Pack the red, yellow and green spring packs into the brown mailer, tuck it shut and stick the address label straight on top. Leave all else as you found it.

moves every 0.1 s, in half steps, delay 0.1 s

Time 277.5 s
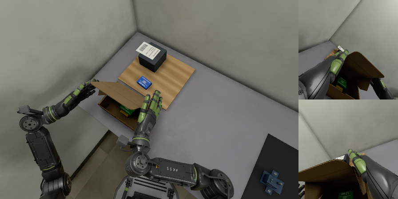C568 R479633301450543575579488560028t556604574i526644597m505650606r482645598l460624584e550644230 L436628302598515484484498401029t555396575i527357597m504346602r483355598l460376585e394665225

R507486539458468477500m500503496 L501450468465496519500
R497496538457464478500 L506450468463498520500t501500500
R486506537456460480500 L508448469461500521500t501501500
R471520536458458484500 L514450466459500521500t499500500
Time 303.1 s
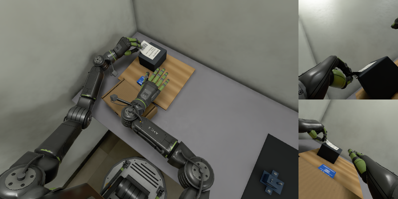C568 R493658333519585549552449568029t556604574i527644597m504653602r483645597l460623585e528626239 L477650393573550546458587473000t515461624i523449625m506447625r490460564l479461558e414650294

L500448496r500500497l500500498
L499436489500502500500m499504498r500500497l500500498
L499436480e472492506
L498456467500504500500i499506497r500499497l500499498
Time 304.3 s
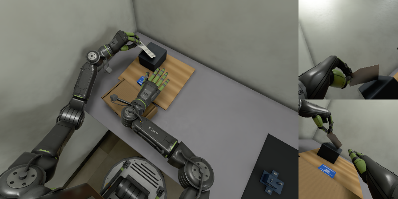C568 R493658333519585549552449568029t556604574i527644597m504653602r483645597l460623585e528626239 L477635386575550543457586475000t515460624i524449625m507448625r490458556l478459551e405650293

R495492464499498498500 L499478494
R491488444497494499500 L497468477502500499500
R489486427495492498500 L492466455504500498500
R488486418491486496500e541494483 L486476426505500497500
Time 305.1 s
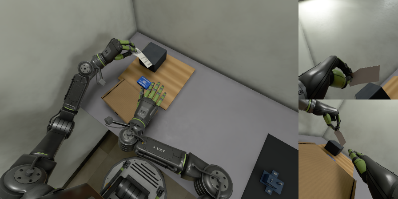C568 R489654308516589543539454580029t556604574i527644597m504653602r483645597l460623585e542625233 L473628365576547545458588479000t515460624i524449625m507447625r490458556l478458551e390657282

R489492424476464488500 L469508381511510492500i498506497
R489494429474464489500 L465508383517512489500t502489496m500505498
R489496431474466489500e531470486 L463508386520514487500
R488498430475466491500 L460508390526518484500t502490497
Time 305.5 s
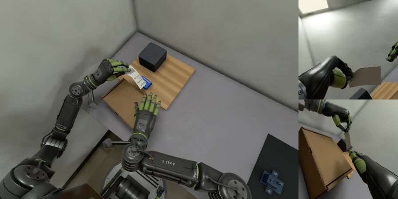C568 R487653292514594531513467594029t556604574i527644597m504653602r483645597l460623585e550621228 L467630340581538544463592490000t515459623i523450625m506448625r490457556l478458551e382667262

R489498431477468492500 L459506397529520482500
R492498441483476493500 L466500418527520483500
R494498458488486495500 L476498442522516486500e516510462
R497500477495494498500 L487498471514510493500e508504485
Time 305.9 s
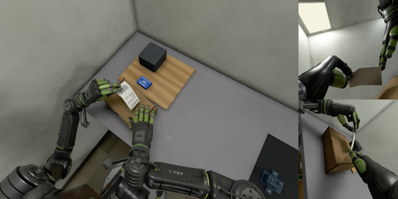C568 R485653279515597520491481598029t556604574i527644597m504653602r483645597l460623585e555617225 L460631321589523540472595509000t515459624i523449625m506448625r490457556l478458551e388674242

Le503500496
Lt501492497i499505498m499504498
Lt501494498m499503498
hold
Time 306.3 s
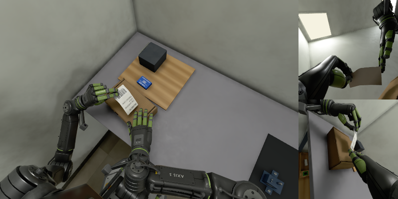C568 R485653275516597517486485598029t556604574i527644597m504653602r483645597l460623585e556616225 L457630315592516536477595519000t515459624i523449625m506448625r490457556l478458551e388675240

Li499504499m500503499
R498498501 L501506497503502501500
R496498505 L500520500507504501500
R495500507500498500500 L500530500511506503500
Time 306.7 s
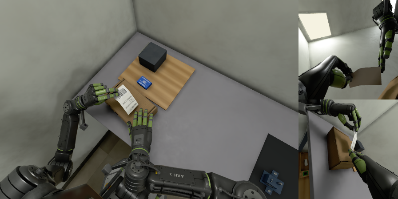C568 R485653275516597517486485598029t556604574i527644597m504653602r483645597l460623585e556616225 L457630315592515536477595519000t515460624i524449625m506447625r490457556l478458551e389675240

R496500509 L500532500511508503500
R492504511 L498534501510506502500
R487510514500500500500 L496536505505502502500
R482518517 L494534506
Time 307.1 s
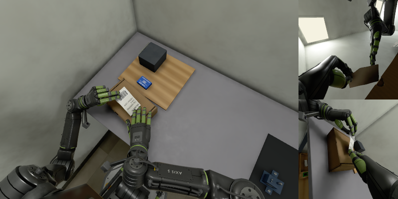C568 R483654277515597517486485598029t556604574i527644597m504653602r483645597l460623585e554617226 L457638316594514532476593528000t515460624i524449625m506448625r490457556l478458551e391675241

R480522517 L493526504
R486518512 L496516500
R496510505
hold
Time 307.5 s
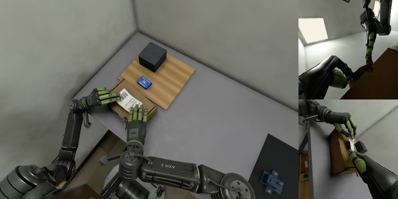C568 R479658281516597517486485598029t556604574i527644597m504653602r483645597l460623585e550619229 L456644317593515533476593528000t515460624i524449625m506448625r490457556l478458551e392675240

R501498497
hold
L498498501500506500500
L495498503500514500500
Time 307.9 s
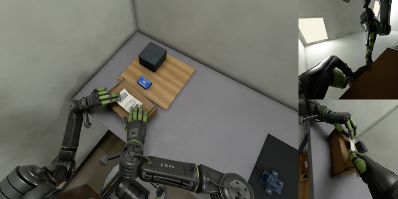C568 R479659281516597517486485598029t556604574i527644597m504653602r483645597l460623585e550620229 L456644317593515533476593528000t515460624i524449625m506448625r490457556l478458551e392675240

L492498502500516500500
L496498500
hold
hold
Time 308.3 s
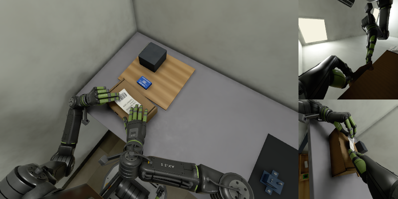C568 R479659281516597517486485598029t556604574i527644597m504653602r483645597l460623585e550620229 L455644317596515524478593530000t515460624i524449625m506448625r490457556l478458551e390674245

R496512502
R492526506e489508506
R493534504
R496532502i500497503
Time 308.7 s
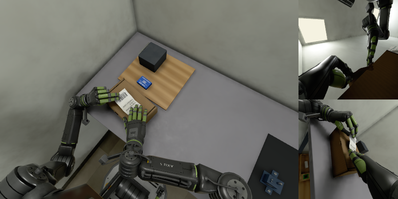C568 R478661282515597517486485598029t556604574i527644597m504653602r483645597l460623585e549621229 L455644317596515524478593530000t515460624i524449625m506448625r490457556l478458551e390674245

R501526497i500497503
R503516496i501497502
Ri502496504
Ri502497504m502496505
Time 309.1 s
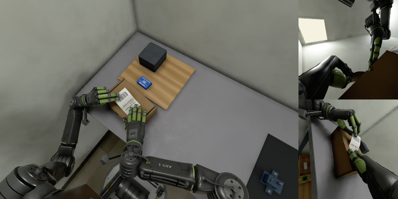C568 R477665282515597520486482597033t556604574i526647592m503657597r483645597l460623585e549623229 L455644317596515524478593530000t515460624i524450625m506448625r490457556l478458551e390675245

R503506496i502497504m502495506 Lt500495499i499503499m500502499
R499486498 L506494494t500498500i500501500m500501500
R492466502i502495506m502494507 L511490490t500501500i500499500m500499500
R479464511i501496505m502494507 L513488486t500503500i500496500m500497500
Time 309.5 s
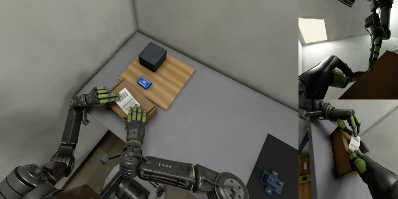C568 R477664282515597519486483597031t556604574i527646594m504655599r483645597l460623585e548623229 L455644317596515524478593530000t515460624i524449626m506447625r490457556l478458551e390675245

R468478517i499499502m500499501 L514486484t500505500i500494500m500495500
R472502515i499501499m499502498 L510486485t500512500i500487500m500489500r500502503l500500503
R482520509m499503497e481506510 L508490489t500513500m500491500r500503504l500501503
R492532502e490510503 L507494492t500511499r500502506l501502506
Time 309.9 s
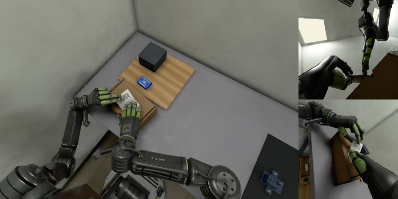C568 R472660286516597517486485598028t556604574i527643598m505651604r483645597l460623585e543621234 L457642315596515525478593530010t515467624i524442626m506441625r490458557l478459552e391675243

R499534498 Ll500501503
R501526497 L498496501l500500503
L492496506t500496500r500500502l500500502
Ri502495507m502495506 L486496512t500493500r500500502e489494513
